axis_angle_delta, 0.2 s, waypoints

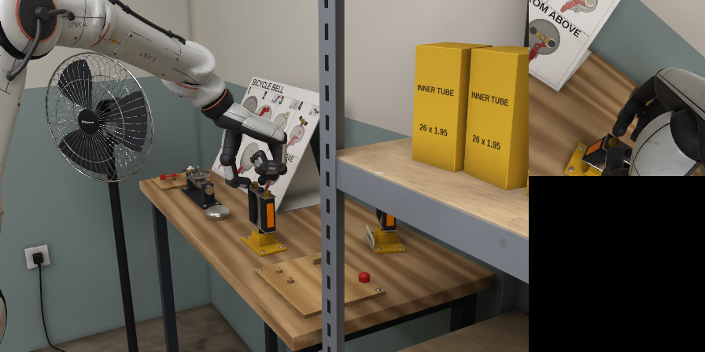R 735 118 119, 0 0 -100, 91 -42 0, 7, tips 24 45 155, 28 84 157, 9 64 105, -14 58 94, -30 57 84. Camera -137 -647 506, 73 62 -30, 64 -77 -4

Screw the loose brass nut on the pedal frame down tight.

position: 0.0 0.0 0.1; rotation: -0.49 -0.85 0.19 0.1; gripper: 0.1; thumb: -1.3 0.6 0.0; index: 1.2 -0.5 0.0; middle: 0.0 0.0 0.0; ring: 0.0 0.0 0.0; little: 0.0 0.0 0.0
